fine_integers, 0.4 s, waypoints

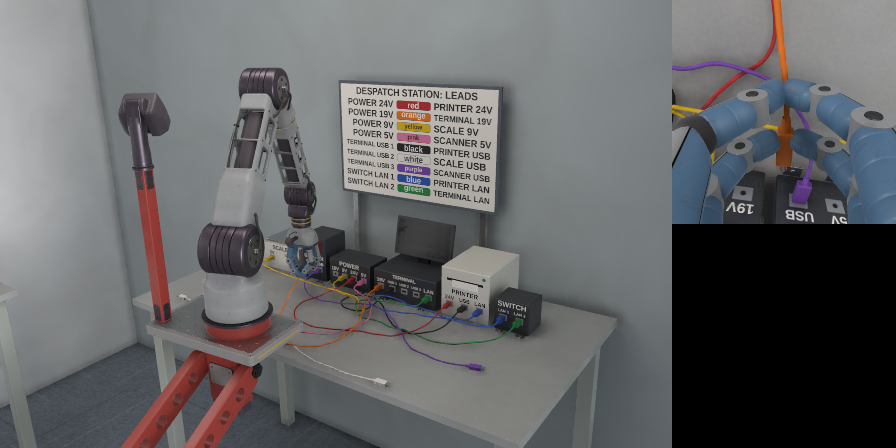R 689 101 890, -1 1 -100, -15 99 1, 0, tips 19 -4 147, 18 6 147, -18 11 146, -18 -11 145. Base. Camera -838 -1025 1661, 79 52 -31, 54 -84 -4
68891,10070,89008,2324,-31273,-121,0,1855,-442,14654,1842,569,14661,-1842,1117,14575,-1842,-1055,14542,0,0,0

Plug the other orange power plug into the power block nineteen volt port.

74902,6943,85448,-923,-31374,-50,0,1866,1893,13256,1842,-2694,12568,-1842,-1940,12807,-1842,1924,12793,-9,-24,1
